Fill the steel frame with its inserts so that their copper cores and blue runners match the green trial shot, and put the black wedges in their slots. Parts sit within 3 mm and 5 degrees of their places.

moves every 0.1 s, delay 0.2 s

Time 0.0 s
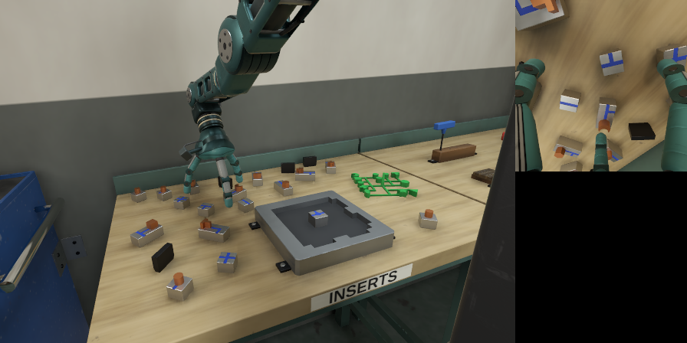C521 R474576422500600500461500592148t500416653i573542653m427542653e499493386

hold
E497490
E491465
E483436
E478416
E478416
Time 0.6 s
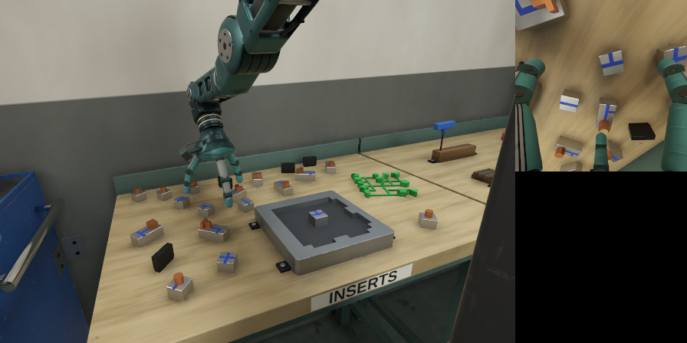C521 R474576422500600500461500592148t500416653i573542653m427542653e499493386

E484439
hold
hold
hold
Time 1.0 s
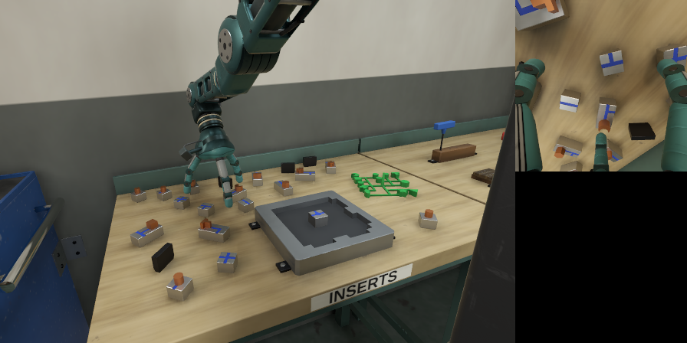C521 R474576422500600500461500592148t500416653i573542653m427542653e499493386

hold
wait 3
R500497500e500497500
R500490500e500490500
R500483500e500483500
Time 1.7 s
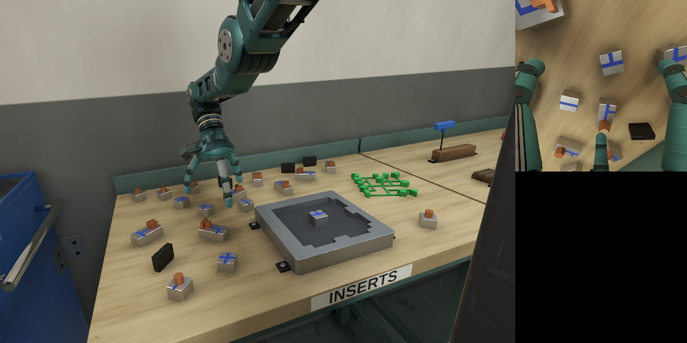C521 R474576422500600500461500592148t500416653i573542653m427542653e499493386

R500482499e500481500
R500486499e500485500
hold
hold
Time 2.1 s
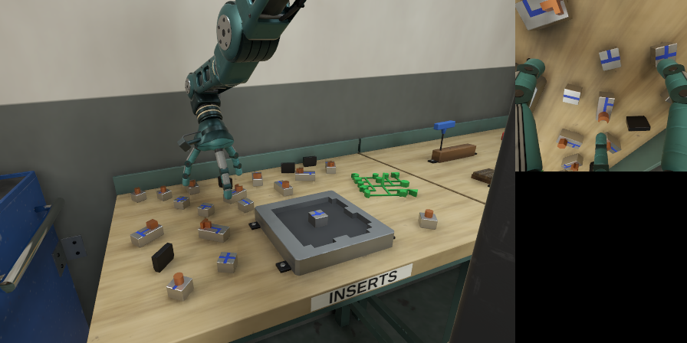C521 R474569422500600500461500592148t500416653i573542653m427542653e499486386

hold
hold
hold
R497502508504500502500t500503500i497498500m503498500
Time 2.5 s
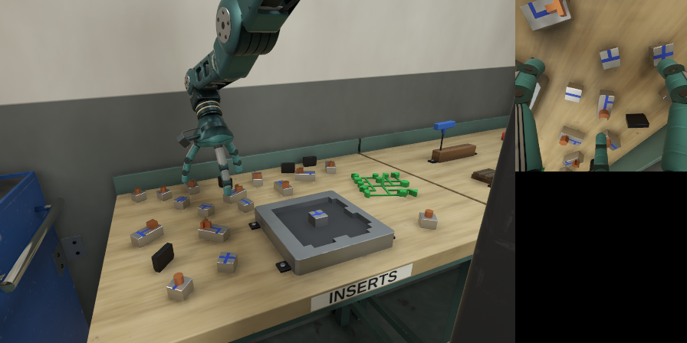C521 R474568422500600500461500592148t500416653i573542653m427542653e499486386

R493503515508500503500t500509500i493496500m507496500
R492498514508497503500t500512500i490494500m510494500
R490493510506492502500t500510500i491495500m509495500
R484493506506479501500t500507500i491495500m509495500
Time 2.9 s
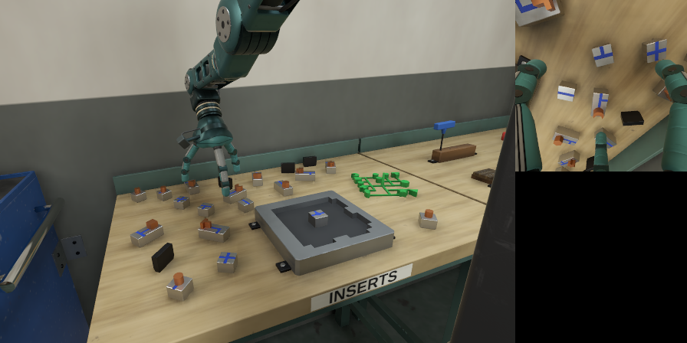C521 R471569426496600507460492591140t500422653i568539653m432539653e499487385

R478495503507466499500t500505500i491495500m509495500
R477498496505459496500t500505500i491495500m509495500
R479500489502457494500t500506500i491495500m509495500
R484502480498457493500t500507500i491495500m509495500
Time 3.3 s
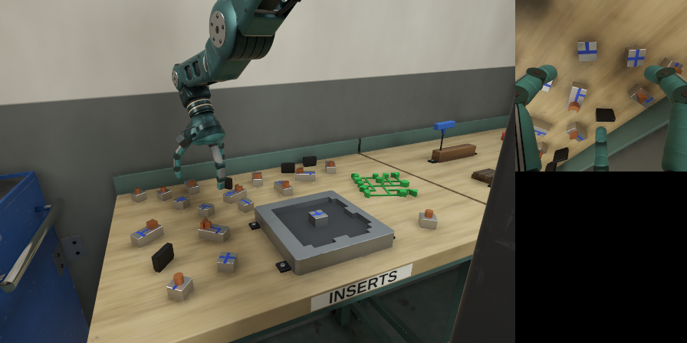C521 R464566427491599513429484569116t500432653i556533653m444533653e493488380

R489503473494457491500t500508500i490494500m510494500
R492502469495456492500t500508500i490494500m510494500
R493501468497456495500t500508500i490494500m510494500
R494501467498456497500t500508500i496498500m504498500
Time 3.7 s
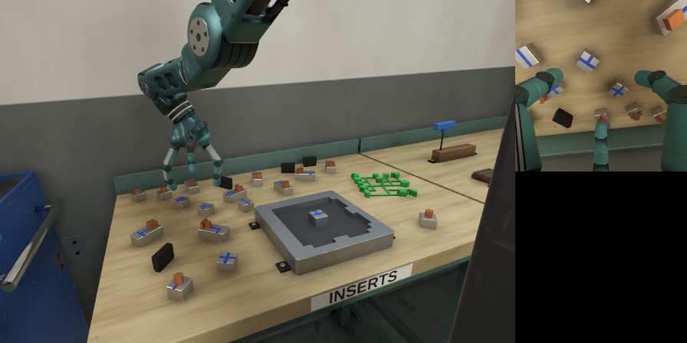C521 R458567417496600505401496511093t500441653i545526653m455526653e489495369

R494500468499455498500t500508500i495497500m505497500
R495500469499455498500t500510500
R495500470499455498500t500504500i493496499m507496499
R492500475499456499500t500518496i475486492m525486492
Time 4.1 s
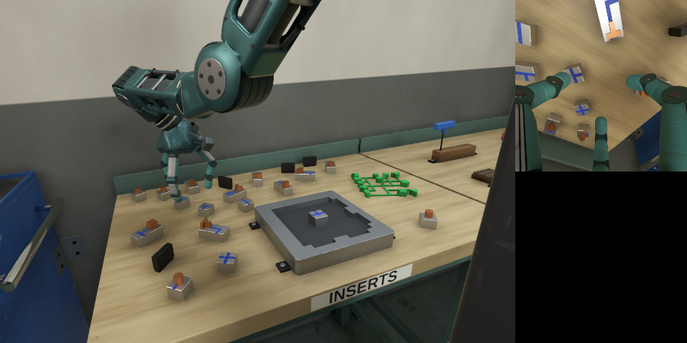C521 R457567403499600502415500447076t500450653i538522653m462522653e497510352

R491501480499460500500t500504500i500500499m500500499
R492500486499470500500i506503501m494503501
R494500492499481500500
R496500497500491500500t500498500
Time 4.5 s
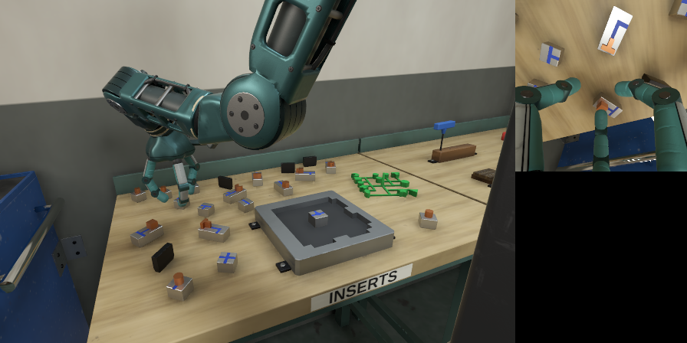C521 R455567392500600501462500407049t500462652i526515650m474515650e506516342

hold
R500500500500500500500
hold
B499500499
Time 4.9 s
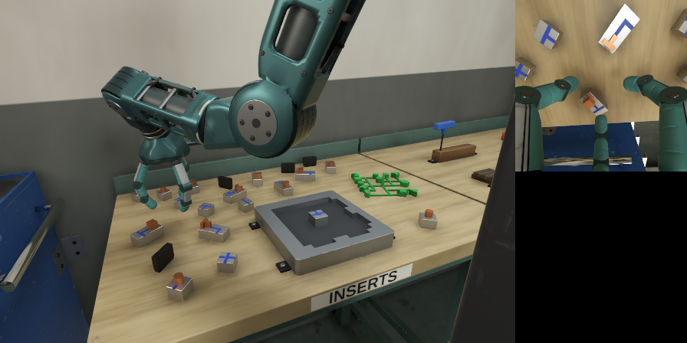C521 R453567391500600500474500403066t500459652i536521652m464521652e506516342

B496500489
R500500500 B490500472
R501499500 B485501457
R502499499 B483501455
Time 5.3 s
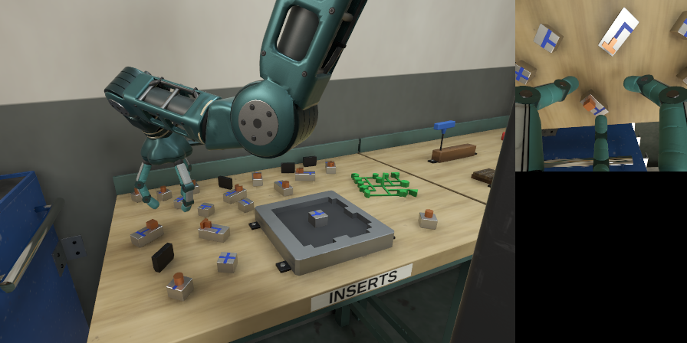C521 R457568393500600500471500404066t500459652i536521652m464521652e508516341

B487500468
B496500487
R497501501 B511500498
B527500500
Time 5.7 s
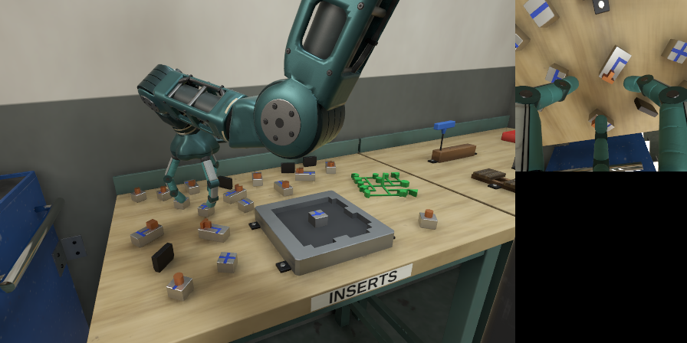C521 R469567395500600501461501408066t500459652i536521652m464521652e514516339

B539500498
B540500497
B531500497
B515500498
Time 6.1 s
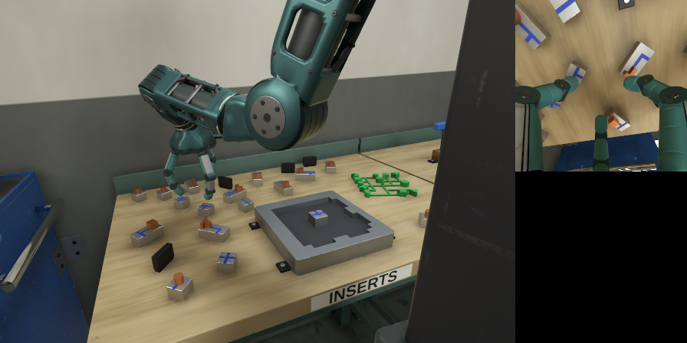C521 R464568410500600500461500408066t500459652i536521652m464521652e510516353

hold
hold
hold
hold
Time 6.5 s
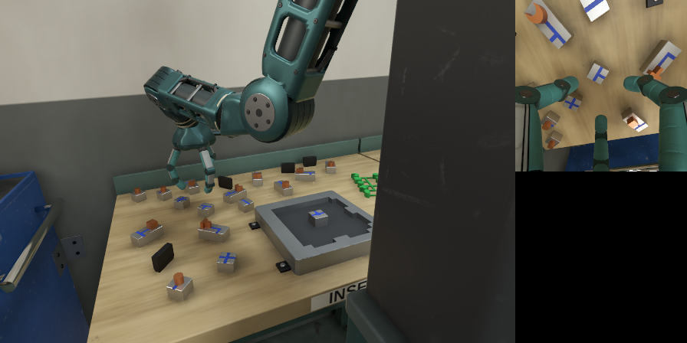C521 R464567413500600500461500408066t500459652i536521652m464521652e509516357

hold
hold
hold
hold
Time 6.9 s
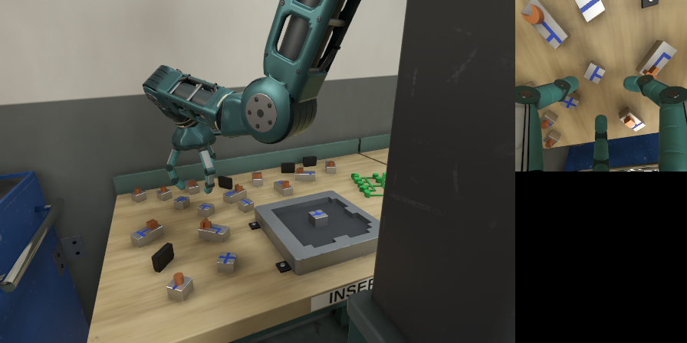C521 R464568414500600500461500408066t500459652i536521652m464521652e509516357

R500504497
R500510499
R500508501
R499503502
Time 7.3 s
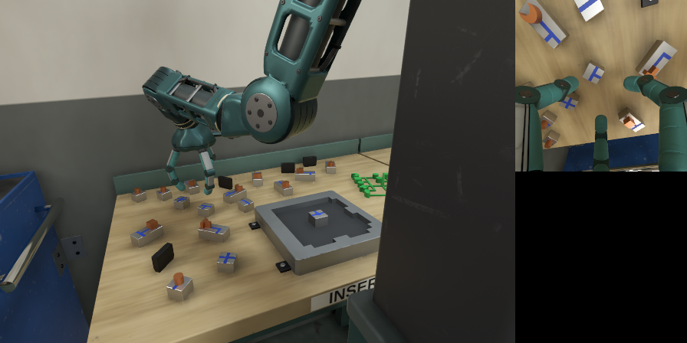C521 R464569413500600500461500408066t500459652i536521652m464521652e509516357

hold
hold
hold
hold
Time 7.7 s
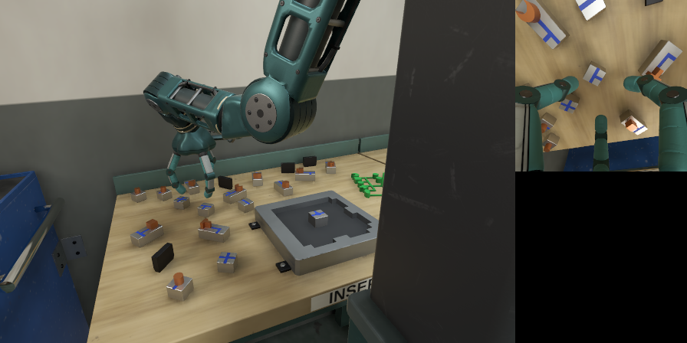C521 R464570413500600500461500408066t500459652i536521652m464521652e509516357

R500512500
R500524500
R500528500
R500525500
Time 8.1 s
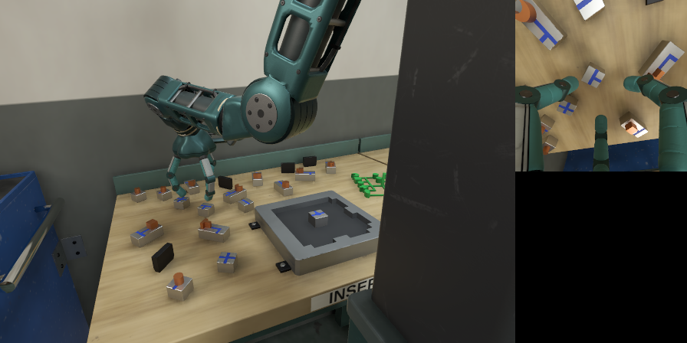C521 R464575413500600500461500408066t500459652i536521652m464521652e509516357

R500519500
R500513500
R500508500
R501505500
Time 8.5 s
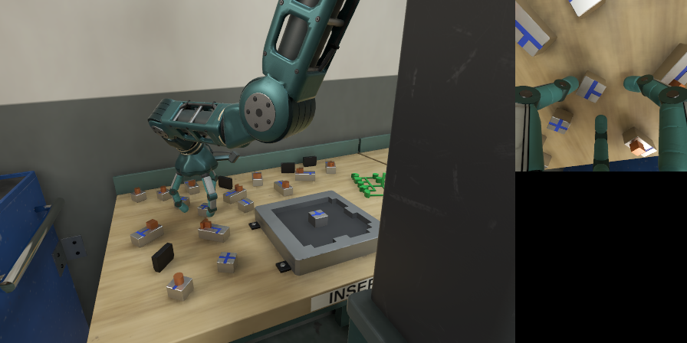C521 R464584413500600500461500408066t500459652i536521652m464521652e509516357

R500502500
hold
hold
Rt500503500i498499500m502499500
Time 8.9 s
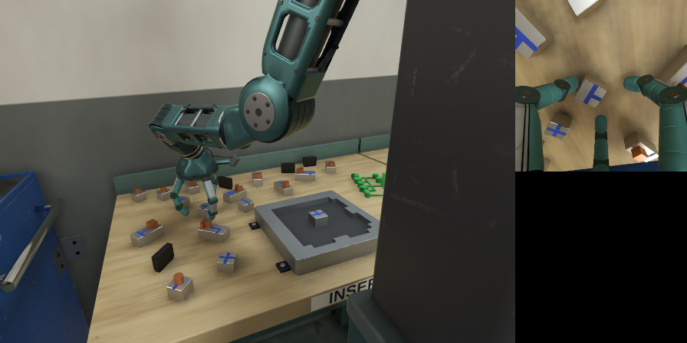C521 R464585413500600500461500408066t500459652i536521652m464521652e508516357

Rt500505500i496498500m504498500
hold
Rt500499500i496498500m504498500
Rt500498500i496498500m504498500
Ri496498500m504498500
Ri496498500m504498500
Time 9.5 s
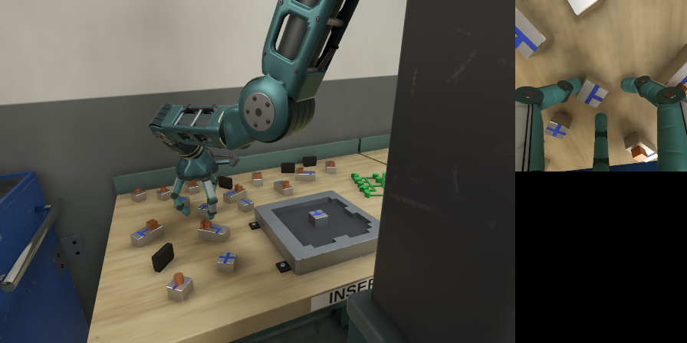C521 R464585413500600500461500408058t500461652i532518652m468518652e508516357

Ri496498500m504498500
Ri496498500m504498500
Ri496498500m504498500
Ri496498500m504498500
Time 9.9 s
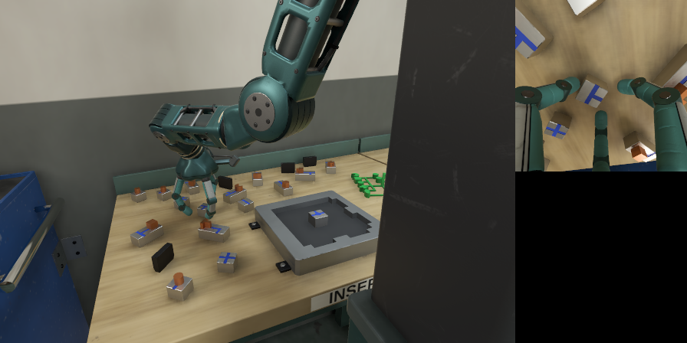C521 R464585413500600500461500408052t500460652i527516652m473516652e508516357

Ri496498500m504498500
Ri496498500m504498500
Ri496498500m504498500
Ri496498500m504498500
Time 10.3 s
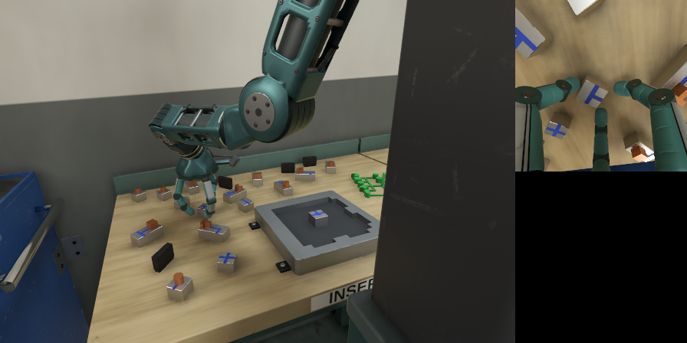C521 R464585413500600500461500408045t500460652i523513652m477513652e508516357

Ri496498500m504498500
Ri496498500m504498500
Ri496498500m504498500
Ri496498500m504498500
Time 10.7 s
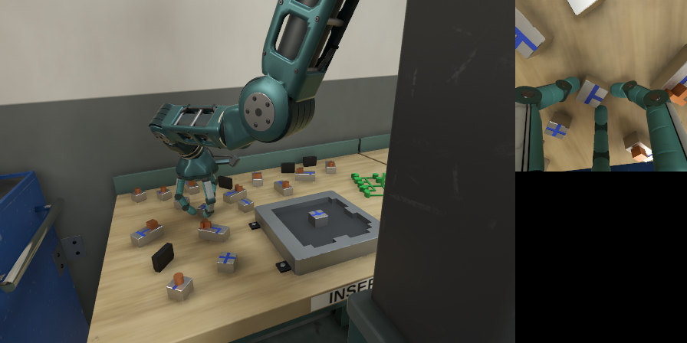C521 R464585413500600500461500408039t500460652i519511652m481511652e508516357

Ri496498500m504498500
Ri496497500m505497500
Ri495497500m499500500
Ri495497500
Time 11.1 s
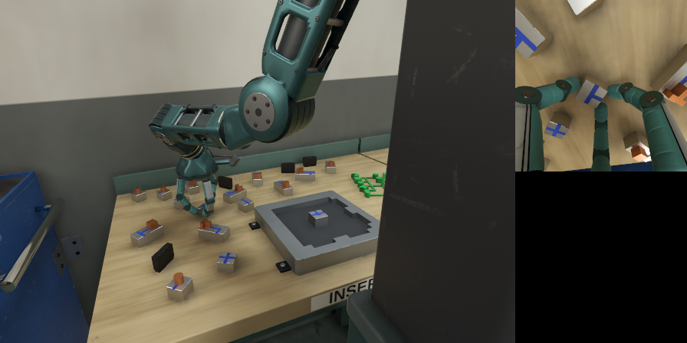C521 R464585413500600500461500408033t500460652i515508653m485508653e508516357

Rt500503499i497498498m504498498
Rt500507498i493496495m510494495
Rt500511497i489494492m515491492
Rt500512497i489494493
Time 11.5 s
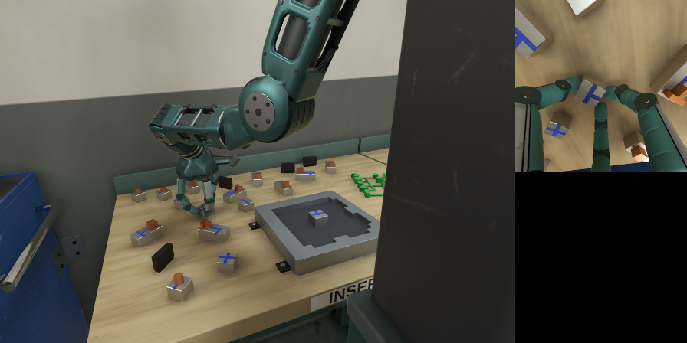C521 R464585413500600500461500408028t500461652i511506652m487508652e508516357

Ri492495495m508495496
Ri494496497m506496497
Ri495496497
Ri495495497m506496497
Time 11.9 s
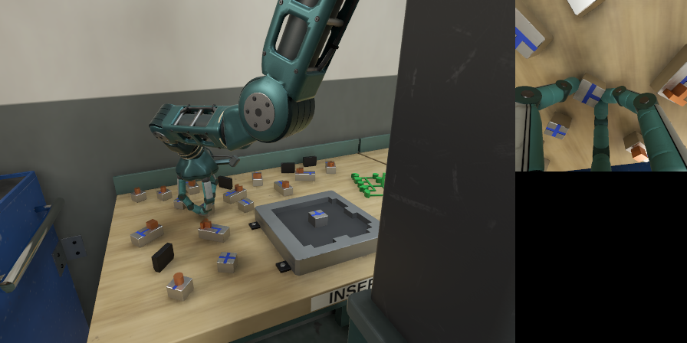C521 R464585413500600500461500408021t500461652i507504649m492504650e508516357

Ri495495497m506496497
Ri495495497m506495497
R500498500i495495497m506495496
R500490500i496494497m506495496
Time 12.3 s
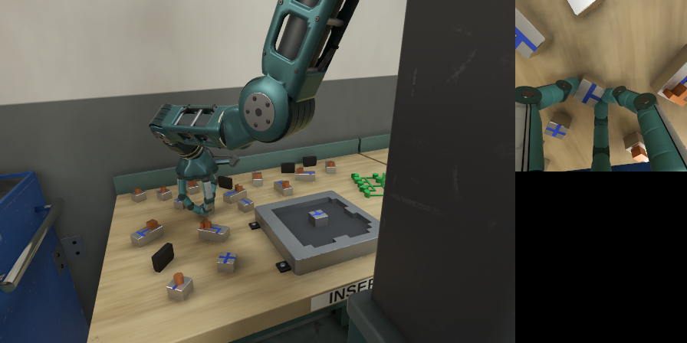C521 R464585413500600500461500408021t500461652i507504650m492504650e508516357

R502479500t500513497i496494497m505495496
R509462500500503500500i496494497m505495496
R520451500500506500500i497494497m505494496
R540459499500512500500i497493497m505494496
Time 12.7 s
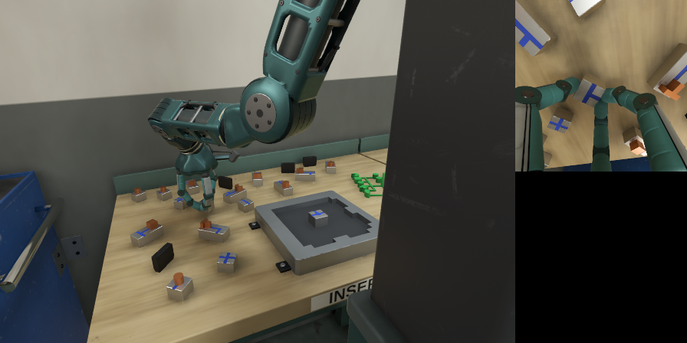C521 R464579413500600500460500408021t500461652i507504650m492504650e510517356

R558475497500518500500i497493497m505494497
R567489493499522500500i497493497m505494497
R568496490499524500500i498493497m504494497
R568500486500525499500i498493497m504494496
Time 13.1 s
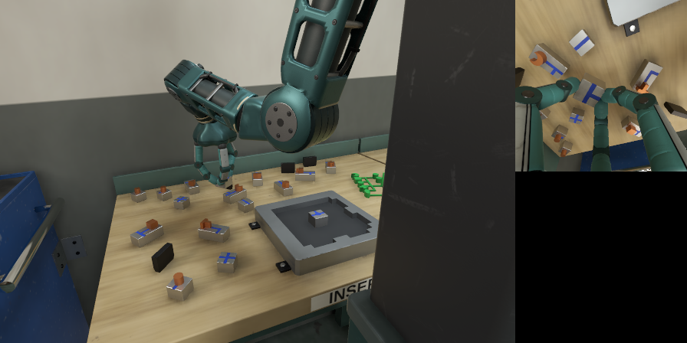C521 R483564411499600501442500419021t500461652i507504650m492504650e522521351

R567501482500527499500i498493497m504494496
R563503478500528499500i498493497m504494496
R556506477500526499500i498493498m504494497
R537512484500518499500i498493498m504494497
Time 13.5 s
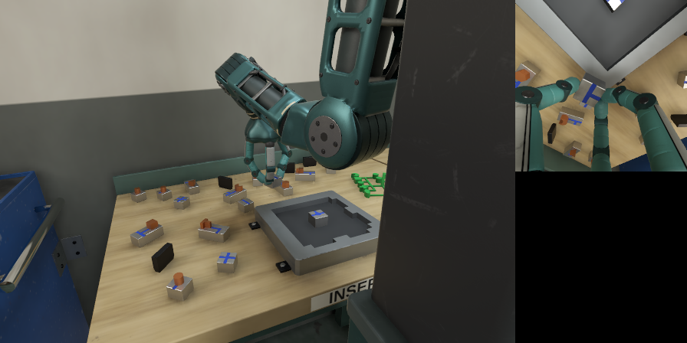C521 R512564404498600500415499447021t500461652i508504650m492504650e534523339

R518516492500509499500i498493497m503494497
R506512498t500513496i498493497m503493497
R501505500499501499500i498493497m503493497
Ri498493498m503493497
